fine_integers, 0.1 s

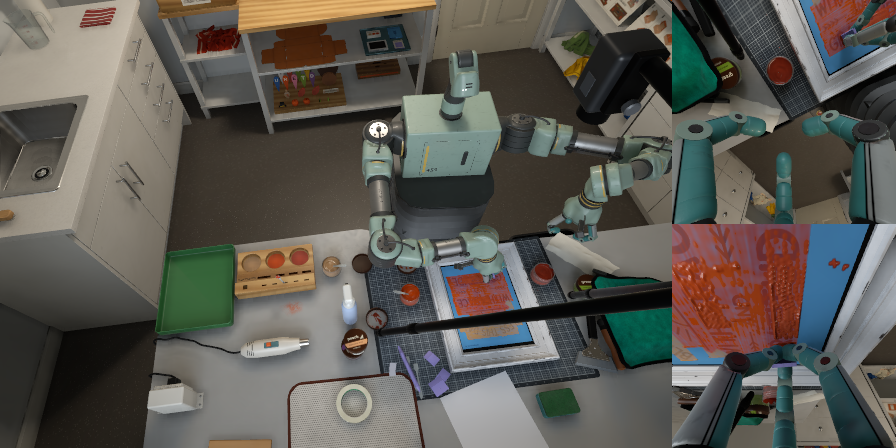R 381 144 46, -3 34 -94, -91 38 17, 1, tips 0 -8 146, 6 1 146, -9 7 147. L 331 329 220, 0 0 -100, 10 -100 0, 44, tips 0 30 133, 26 -15 133, -26 -15 133. Base. Camera 950 -287 1280, -53 -5 -84, 0 100 -7
38083,14411,4576,-15959,24782,4577,135,0,-787,14620,636,80,14566,-948,695,14748,33090,32886,21974,31366,1526,33,4409,0,2982,13267,2602,-1480,13277,-2621,-1536,13272,0,0,0

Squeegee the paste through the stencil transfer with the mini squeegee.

38028,14480,4055,-15959,24773,4609,0,0,252,14083,-770,-425,13755,680,-404,13713,33096,32840,21988,31373,1522,26,4429,0,2973,13263,2629,-1491,13289,-2639,-1556,13283,3,13,5
